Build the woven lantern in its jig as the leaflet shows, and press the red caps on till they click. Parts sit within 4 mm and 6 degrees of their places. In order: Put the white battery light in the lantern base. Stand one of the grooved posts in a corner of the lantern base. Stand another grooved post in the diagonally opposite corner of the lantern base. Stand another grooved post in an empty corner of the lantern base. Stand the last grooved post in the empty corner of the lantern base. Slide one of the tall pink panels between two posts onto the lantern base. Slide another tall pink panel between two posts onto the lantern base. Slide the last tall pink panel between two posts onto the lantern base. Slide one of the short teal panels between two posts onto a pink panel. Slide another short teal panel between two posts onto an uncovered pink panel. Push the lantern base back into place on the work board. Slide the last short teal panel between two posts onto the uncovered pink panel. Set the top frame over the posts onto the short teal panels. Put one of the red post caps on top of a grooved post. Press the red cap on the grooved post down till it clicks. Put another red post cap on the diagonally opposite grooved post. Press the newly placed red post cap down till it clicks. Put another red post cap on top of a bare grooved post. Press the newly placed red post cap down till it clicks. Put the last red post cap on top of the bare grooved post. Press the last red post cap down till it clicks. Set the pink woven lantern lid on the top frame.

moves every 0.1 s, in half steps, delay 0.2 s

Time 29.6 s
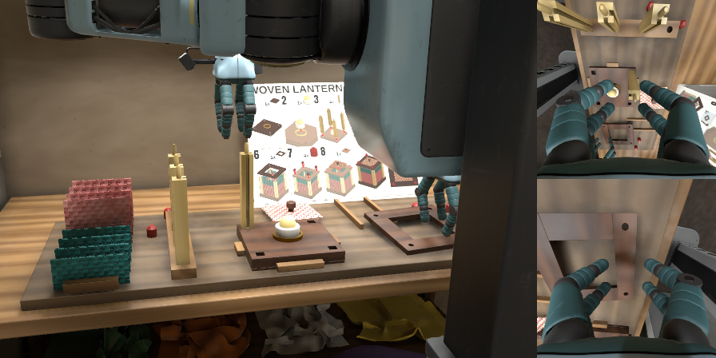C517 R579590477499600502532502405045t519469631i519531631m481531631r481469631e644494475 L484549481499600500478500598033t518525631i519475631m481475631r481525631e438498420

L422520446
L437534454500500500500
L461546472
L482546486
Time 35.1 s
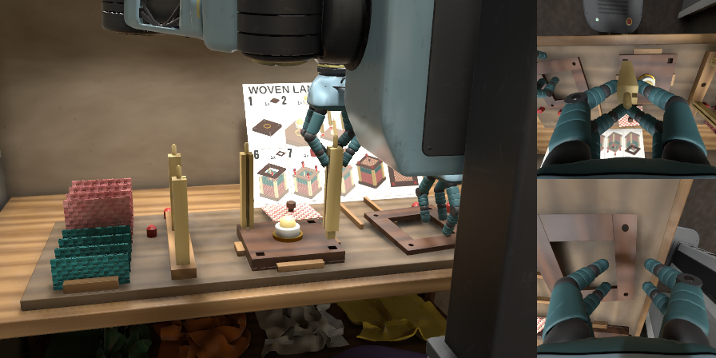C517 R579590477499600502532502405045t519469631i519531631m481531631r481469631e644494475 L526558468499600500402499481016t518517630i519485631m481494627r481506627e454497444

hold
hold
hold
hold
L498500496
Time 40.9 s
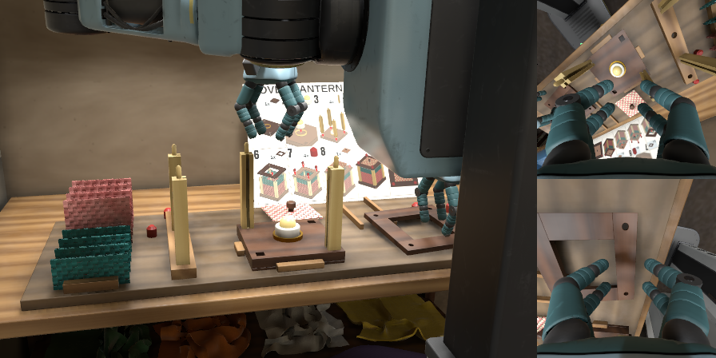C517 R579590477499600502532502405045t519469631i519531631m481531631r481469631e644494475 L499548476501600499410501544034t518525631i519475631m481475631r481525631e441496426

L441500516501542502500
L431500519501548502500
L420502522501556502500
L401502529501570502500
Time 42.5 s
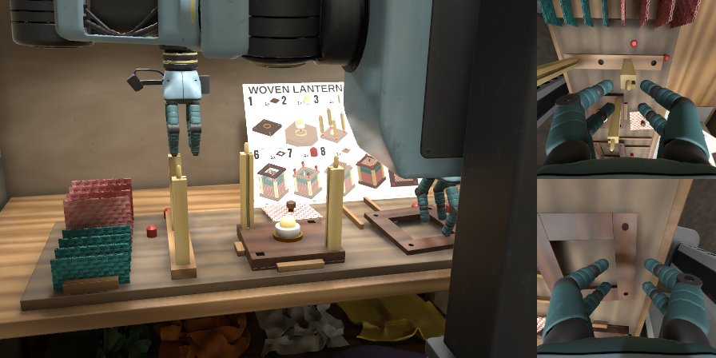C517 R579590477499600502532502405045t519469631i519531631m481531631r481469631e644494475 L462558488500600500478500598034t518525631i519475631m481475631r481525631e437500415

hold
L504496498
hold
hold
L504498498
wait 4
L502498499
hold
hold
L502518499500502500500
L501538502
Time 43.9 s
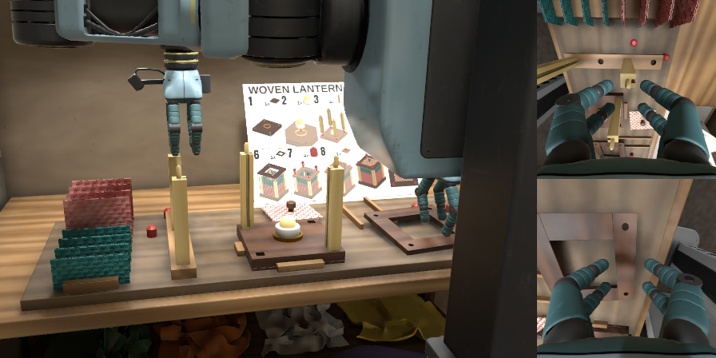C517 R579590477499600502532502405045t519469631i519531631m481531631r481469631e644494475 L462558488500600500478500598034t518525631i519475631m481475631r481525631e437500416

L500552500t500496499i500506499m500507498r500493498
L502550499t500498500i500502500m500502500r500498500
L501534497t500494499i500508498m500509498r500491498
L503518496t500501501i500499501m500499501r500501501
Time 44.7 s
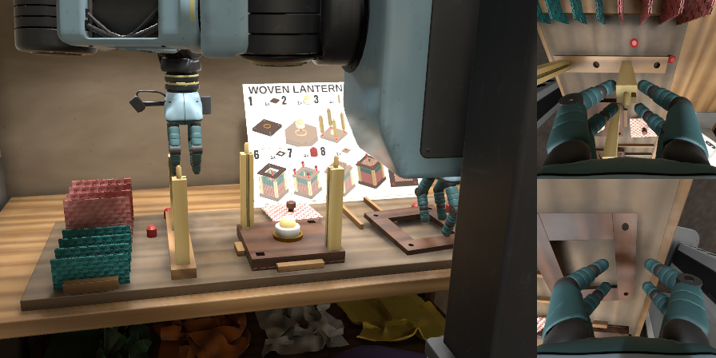C517 R579590477499600502532502405045t519469631i519531631m481531631r481469631e644494475 L462567488500600500479500598027t518523631i519479630m481480630r481520631e437503416

Lt500496500i500504500m500505500r500495500
Lt500497499i500505499m500505499r500495499
L502498499t500489496i500517493m500517493r500483493
Lt500482492i500528486m500526486r500474486
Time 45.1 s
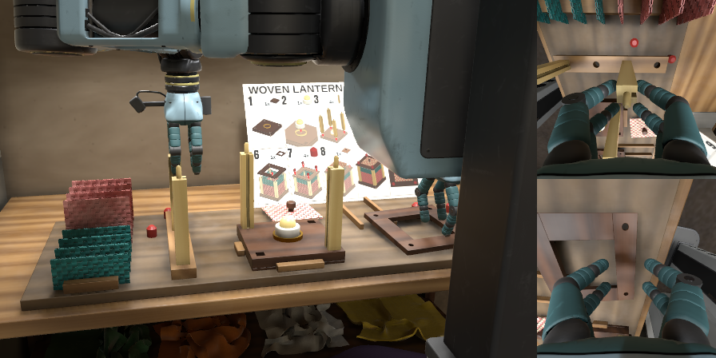C517 R579590477499600502532502405045t519469631i519531631m481531631r481469631e644494475 L462567488500600500479500598020t518518631i519482631m481483631r481517631e437503416

Lt500481491i500529485m500525486r500475486
Lt500481492i500528486m500517490r500483490
Lt500483493i500526487m500515492r500484492
Lr500485492
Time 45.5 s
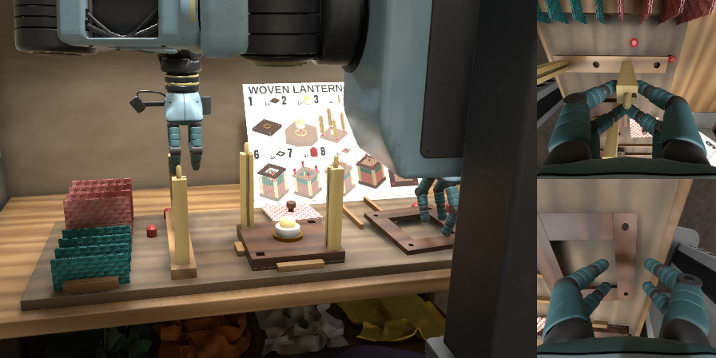C517 R579590477499600502532502405045t519469631i519531631m481531631r481469631e644494475 L462567488500600500479500598015t518516630i519484630m481494627r481505627e437503416

Li500525488m500514493r500486493
Lt500484494m500514493
Lt500485494i500524489m500513493r500487493
Li500523489
L501488497t500486495i500522490m500512494r500488494
L501468497m500511494r500489494
L513448490i500522491m500511495
L530432475i500521491
L556436454t500487495m500510495r500490495
L583454433i500520491m500509495r500491495
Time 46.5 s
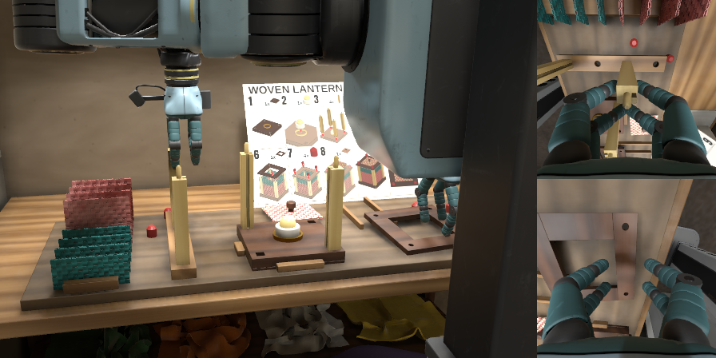C517 R579590477499600502532502405045t519469631i519531631m481531631r481469631e644494475 L462563488500600500479500598015t518516630i519484630m481494627r481505627e437502416

L596472422t500488496i500519492m500509496r500492496
L594486423t500489496m500508496
L590494427
L589500430499502498500i500518493m500507497r500493497
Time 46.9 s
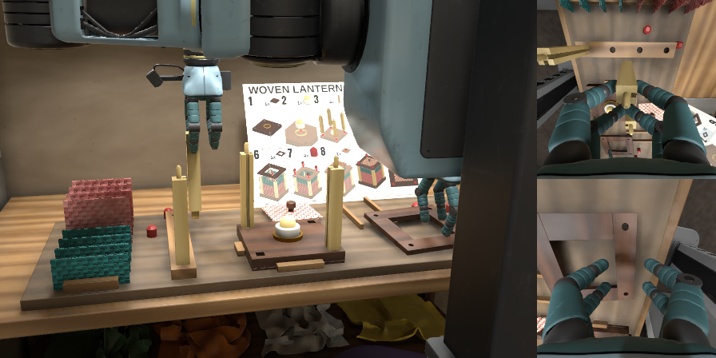C517 R579590477499600502532502405045t519469631i519531631m481531631r481469631e644494475 L473555479499600500479499598016t518516630i519484631m481494627r481506627e436500412

L593504426t500489496e502496508
L600506420e505492520
L592514426i500517493r500493497
L567526445t500490497m500506497r500494497
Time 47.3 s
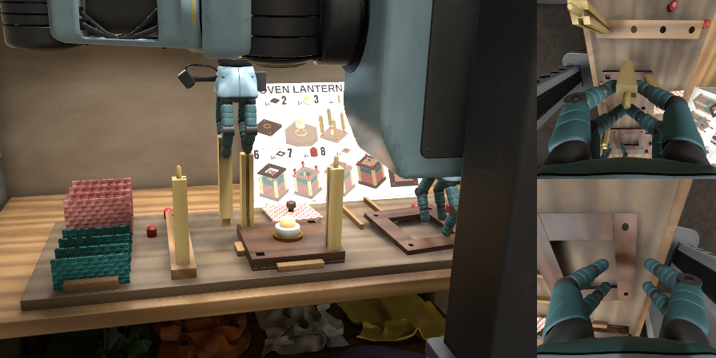C517 R579590477499600502532502405045t519469631i519531631m481531631r481469631e644494475 L488555467499600501480499598016t518516630i519484631m481494628r481506628e436500412

L539530466
hold
Li500516494m500505498
Lt500491497i500515494m500504498r500495498
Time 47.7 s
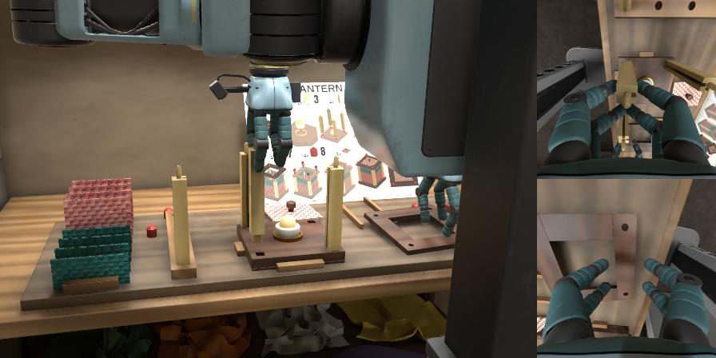C517 R579590477499600502532502405045t519469631i519531631m481531631r481469631e644494475 L500558458499600501480499598016t518516631i519484631m481494628r481506628e437500416

L503500496t500492497i500514495r500496498
Lm500503498r500497498
Li500513495
Lm500503499r500497499
Li500514494m500504498r500496498
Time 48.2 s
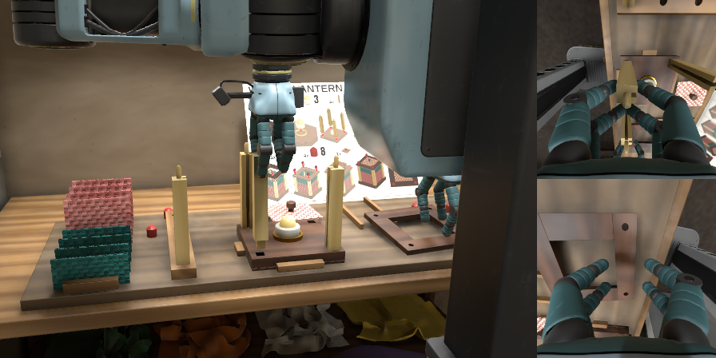C517 R579590477499600502532502405045t519469631i519531631m481531631r481469631e644494475 L501559457500600500480500598016t518516631i519483631m481493627r481506628e437501416

Lt500491497i500516494m500505498r500495498
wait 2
L501502497500498500500i500515494
L499506498500496500500
L499510498
L500512500500496500500
L502512499500496500500
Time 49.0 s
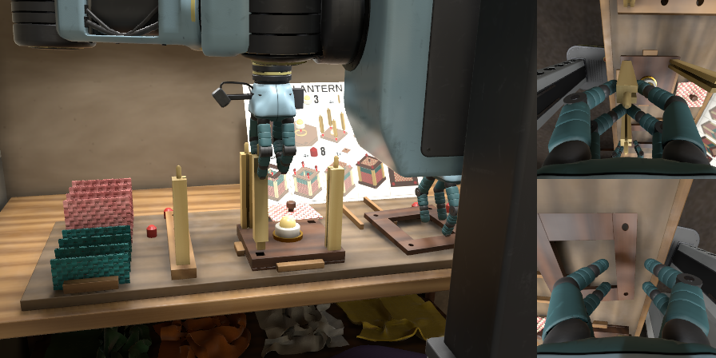C517 R579590477499600502532502405045t519469631i519531631m481531631r481469631e644494475 L501560457500600500479500598016t518516631i519484631m481494628r481506628e437501416

L502512499
L501512497
L501512497
L501512497
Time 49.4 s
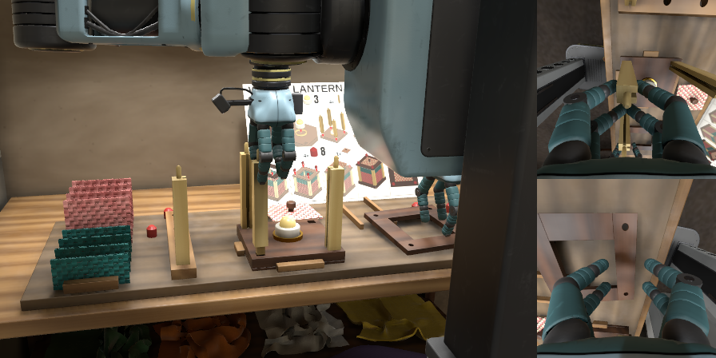C517 R579590477499600502532502405045t519469631i519531631m481531631r481469631e644494475 L501562457500600500477500597016t518516631i519484631m481494628r481506628e437501416

L502512499
L502512499
L501514497
L501514497
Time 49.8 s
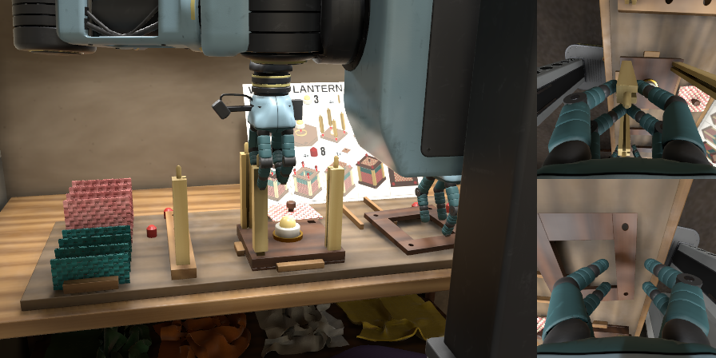C517 R579590477499600502532502405045t519469631i519531631m481531631r481469631e644494475 L501564457500600500477500597016t518516631i519484631m481494628r481506628e437502416

L501512497
L502510499
L501498497
hold
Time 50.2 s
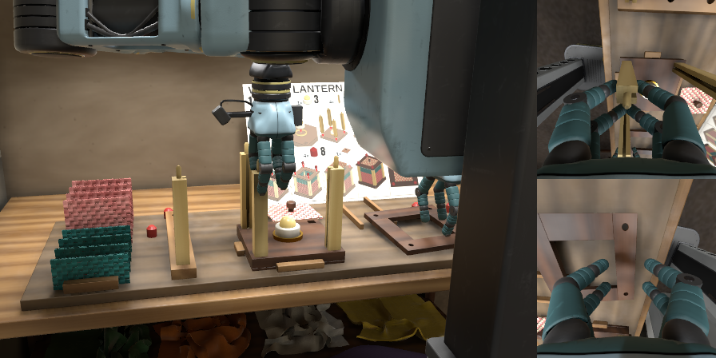C517 R579590477499600502532502405045t519469631i519531631m481531631r481469631e644494475 L501566457500600500477500597016t518516631i519484631m481494628r481506628e437503416

hold
hold
hold
hold
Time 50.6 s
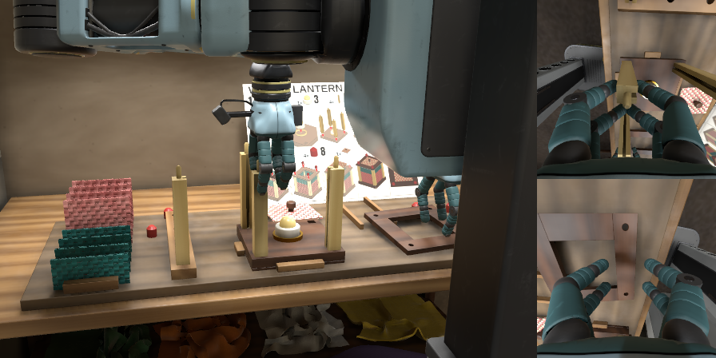C517 R579590477499600502532502405045t519469631i519531631m481531631r481469631e644494475 L501566457500600500477500597016t518516631i519484630m481494628r481506628e437503416

L502500499t500492497i500513495m500504498r500496498
Lt500497499i500505498m500502499r500498499
Lt500501500i500499500m500499500r500501500
Lt500503500i500497500m500497500r500503500
Lt500505500i500496500m500495500r500505500
Lt500508500i500492500m500488502r500512502
Lt500506500i500494500m500487502r500513502
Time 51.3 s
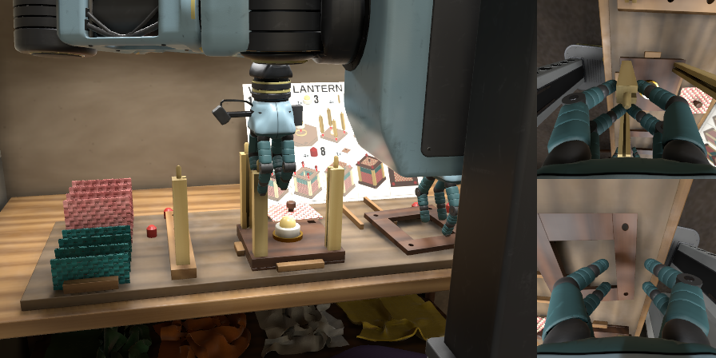C517 R579590477499600502532502405045t519469631i519531631m481531631r481469631e644494475 L501566457500600500477500597021t518518631i519481631m481492628r481508628e437503416

Lt500503500i500496500m500488503r500512503
Lm500492502r500508502
hold
hold
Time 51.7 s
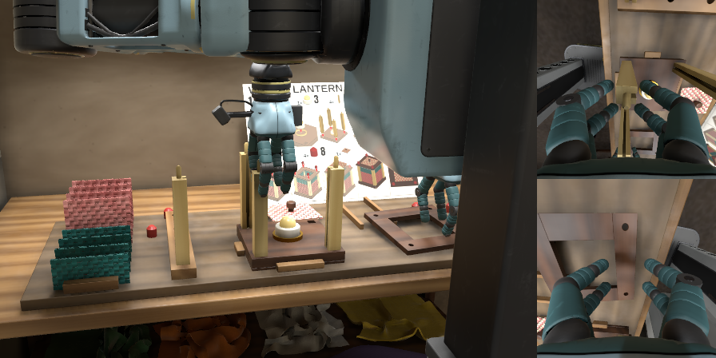C517 R579590477499600502532502405045t519469631i519531631m481531631r481469631e644494475 L501566457500600500477500597033t518525631i519475631m481479630r481521630e437503416

Lm500498500r500502500
L501490497
L501470497
L501442497
L502412499
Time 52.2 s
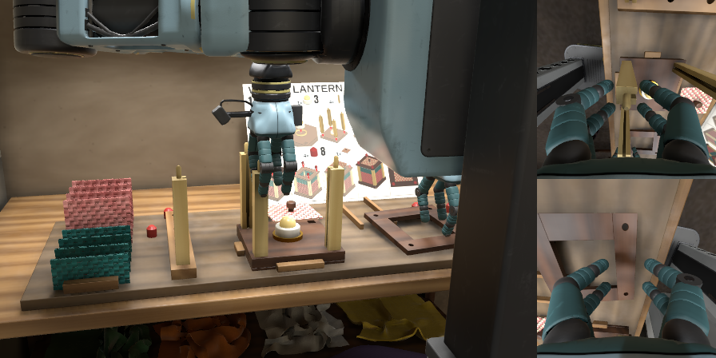C517 R579590477499600502532502405045t519469631i519531631m481531631r481469631e644494475 L501566457500600500477500597033t518525631i519475631m481476631r481524631e437503416

L494404496t500501500
L472424491
L447456485
L428480483
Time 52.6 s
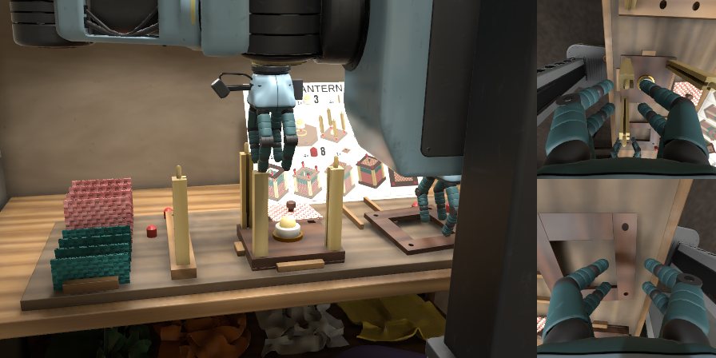C517 R579590477499600502532502405045t519469631i519531631m481531631r481469631e644494475 L500554457500600500477500597033t518525631i519475631m481475631r481525631e436500415

L412494481501502502500
L395500478
L387508475501502502500
L396522476499502503500
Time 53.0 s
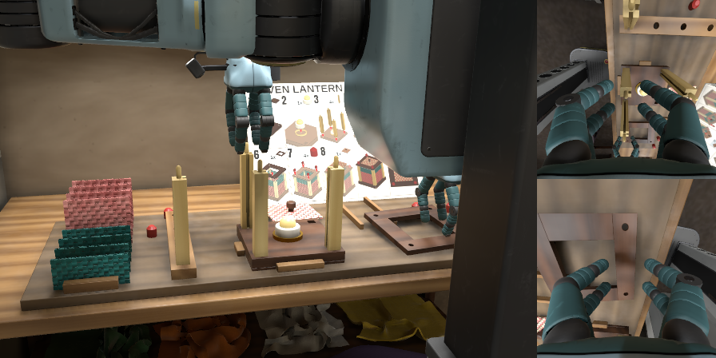C517 R579590477499600502532502405045t519469631i519531631m481531631r481469631e644494475 L490549455501600500477500597034t518525631i519475631m481475631r481525631e434500403

L420536480499502503500
L453546489
L478546495
hold
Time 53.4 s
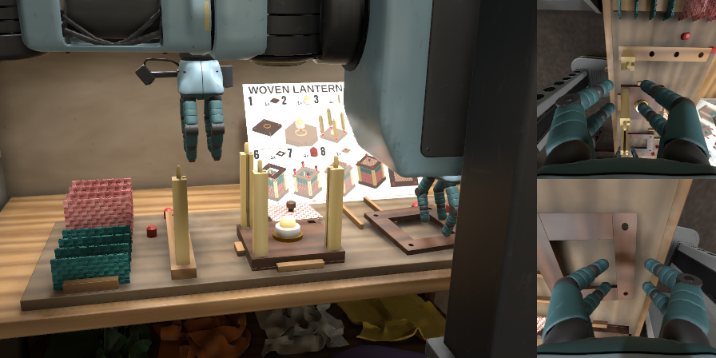C517 R579590477499600502532502405045t519469631i519531631m481531631r481469631e644494475 L473552452500600500478500598034t518525631i519475631m481475631r481525631e434501386

L501514497
L503504496
hold
hold
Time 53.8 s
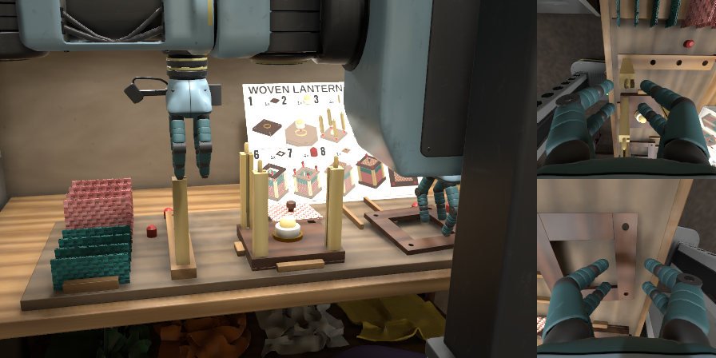C517 R579590477499600502532502405045t519469631i519531631m481531631r481469631e644494475 L470558451500600500479500598034t518525631i519475631m481475631r481525631e434502383

hold
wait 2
L502518499500502500500
L501538502
L501550502499502498500t500496499i500507499m500507499r500493499
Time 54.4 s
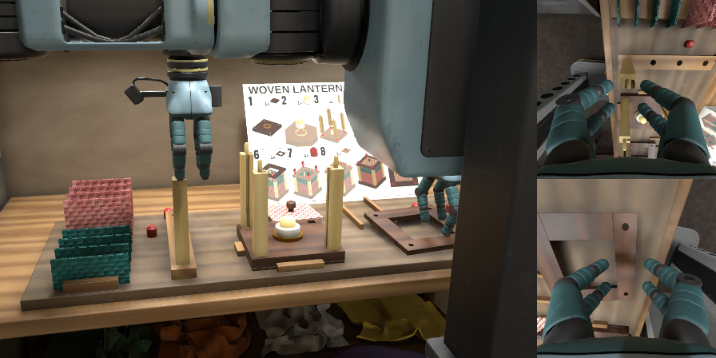C517 R579590477499600502532502405045t519469631i519531631m481531631r481469631e644494475 L470558451500600500479500598034t518525631i519475631m481475631r481525631e434502383

L502548499t500498500i500502500m500502500r500499500
L502532499t500494499i500509498m500509498r500491498
L501516497t500501500i500499500m500499500r500501500
Lt500500501i500498501m500498501r500502501
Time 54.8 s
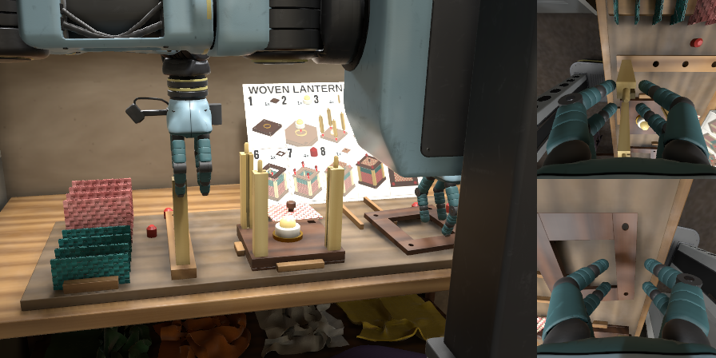C517 R579590477499600502532502405045t519469631i519531631m481531631r481469631e644494475 L470566452500600499480501598028t518523631i519479630m481479630r481522631e434502384

Lt500497501i500502501m500502501r500498501
Lt500496501i500503501m500503501
Lt500495500
Lt500495500i500505500m500505500r500495500
